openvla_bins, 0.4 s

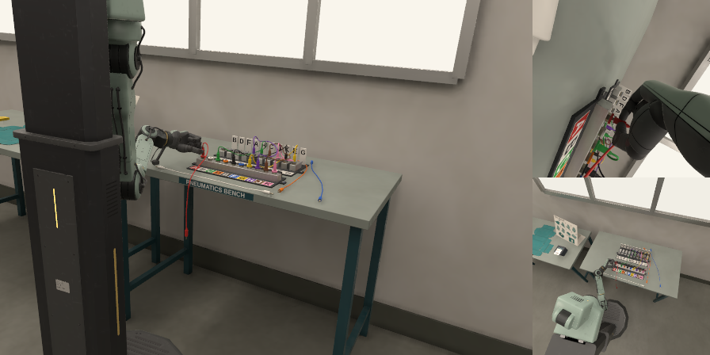R -265 -115 1833, 95 28 12, -4 -29 96, 0, tips 23 43 128, 25 66 131, 8 54 76, -13 52 68. Base. Camera 1400, 7 -95 -31

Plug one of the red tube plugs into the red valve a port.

128 122 127 128 128 128 0 124 110 140 124 145 142 128 128 128 128 128 128 128 128 128
